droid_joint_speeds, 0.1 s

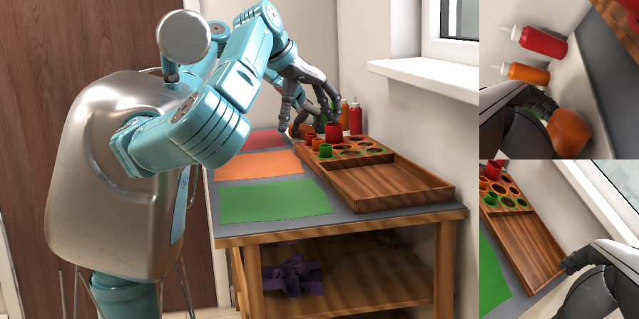R joints 137 58 -70 125 100 -86 42, 480 -180 218, 0 0 -100, 87 50 0, 96, tips 15 -12 123, 21 106 124, 4 106 125. L joints -1 125 8 121 65 -72 81, 517 481 35, -23 34 -91, -83 -56 0, 64, tips 15 -7 124, 21 -86 125, 4 -86 125. Torso joints 71. Base. Camera 405 -1194 442, -6 96 -28, 100 4 -9

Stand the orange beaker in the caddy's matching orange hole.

[0.00, 0.00, 0.00, 0.00, 0.00, 0.00, 0.00, 0.00, 0.000, 0.000, 0.000, 0.000, 0.000, 0.000, 0.000, 0.000, 0.000, 0.66, -0.53, -0.42, 0.13, -0.22, 0.16, -0.08, 0.33, 0.000, 0.000, 0.000, 0.000, 0.000, 0.000, 0.000, 0.000, 0.000, 0.000, 0.000, 0.000, 0.00]
